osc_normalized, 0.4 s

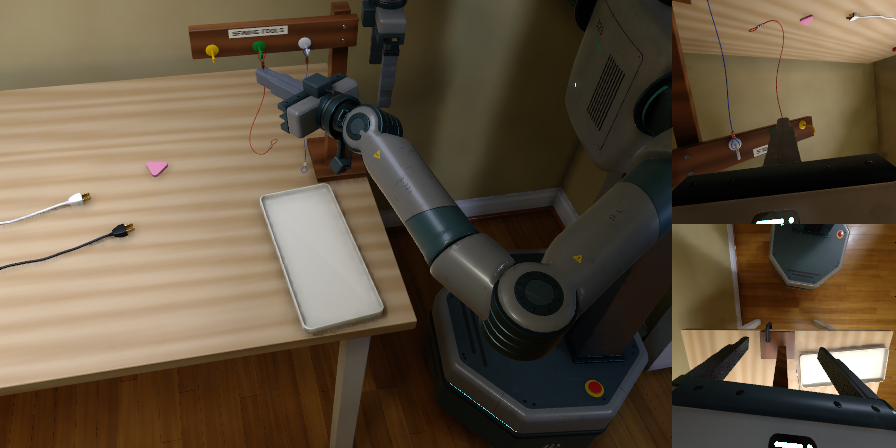R 513 -100 227, 0 0 -100, 0 100 0, 128. L 732 14 316, 61 -77 -17, 78 62 0, 0. Camera 713 943 987, -9 -66 -75, -100 7 5

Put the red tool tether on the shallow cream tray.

[0.000, 0.000, 0.000, 0.000, 0.000, 0.000, -1.00, -0.019, 0.150, 0.019, 0.000, 0.000, 0.000, 1.00]
